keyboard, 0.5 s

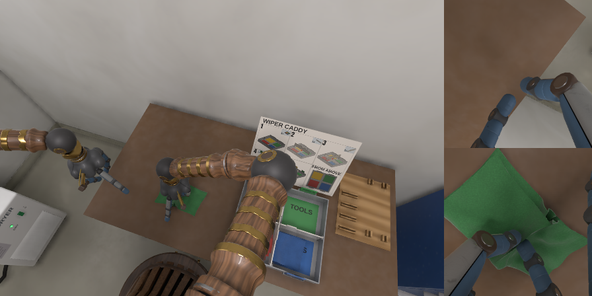R -192 1050 333, -1 100 0, -93 0 36, 0, tips 0 -7 179, 123 0 175, 0 11 180, -124 0 174. L -502 922 372, 0 100 0, -53 0 -85, 16, tips 0 18 179, 146 0 158, 0 -18 179, -146 0 157. Base. Camera 1090, 0 88 48, 100 0 0

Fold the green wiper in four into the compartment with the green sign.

R> r16 w1 L> x1
